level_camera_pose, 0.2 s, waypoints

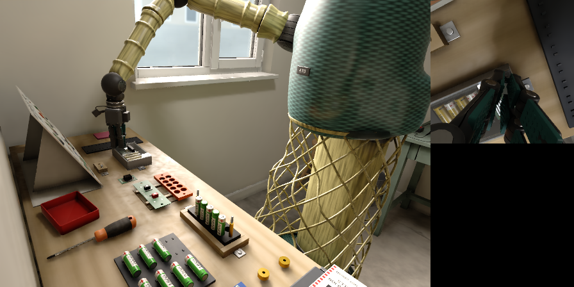R -361 428 1000, 0 100 0, 4 0 100, 7. Base. Camera 484, 2 38 93, 100 -6 0
R410607500500600500504500600007 B500500500

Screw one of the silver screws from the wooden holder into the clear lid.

R409607499499600500549501587000
